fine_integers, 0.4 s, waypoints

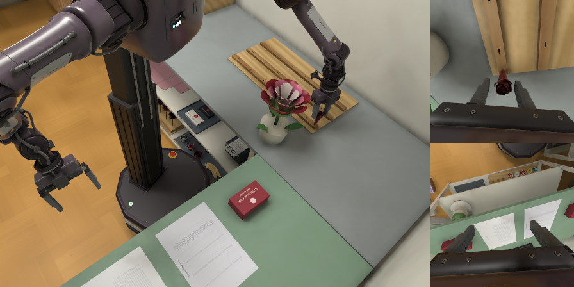R 69 -450 959, 42 0 -91, 42 89 19, 110. L 556 402 839, 14 -15 -98, 59 81 -4, 48. Base. Camera 569 -635 1822, -25 54 -81, 85 52 8
6930,-44970,95885,6493,26380,1397,11000,55633,40220,83898,9145,28086,-1484,4768,0,0,0

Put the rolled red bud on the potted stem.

6958,-45025,95863,6528,26359,1393,11000,55633,40220,83898,9207,28006,-1317,1750,-23,-1,1
